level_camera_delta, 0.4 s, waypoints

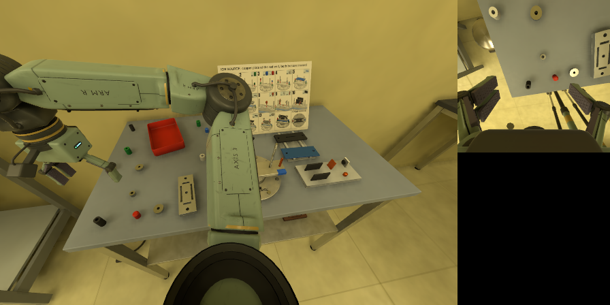R -350 339 237, 0 100 0, 100 0 -3, 120. Base. Head 2 45. Camera 1328, 0 71 70, 100 0 0

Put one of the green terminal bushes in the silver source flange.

R500499499500500500500 B531518494
